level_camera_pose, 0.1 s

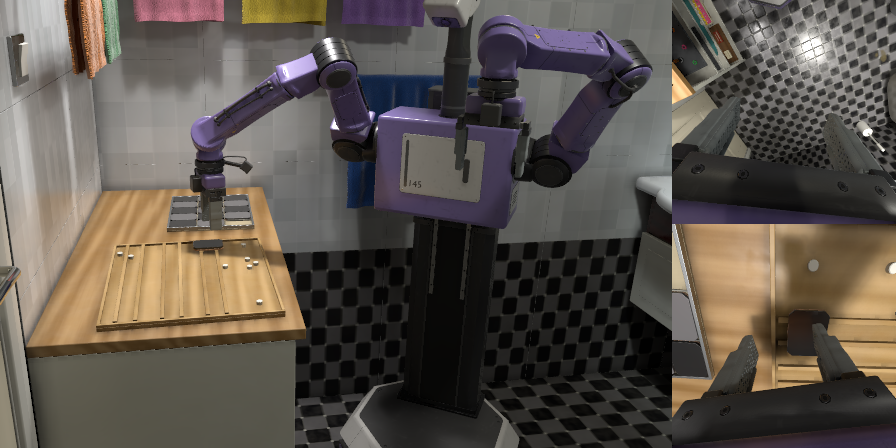R -288 526 1530, 0 100 0, 43 1 -90, 63. L 279 279 1148, 0 100 0, 92 0 -39, 94. Base. Camera 597, 1 33 95, 100 -3 0
R428632633500600500543501410063 L570570537500600500592500461094 B500500500

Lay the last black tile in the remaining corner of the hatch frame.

R427634626500600500527500404063
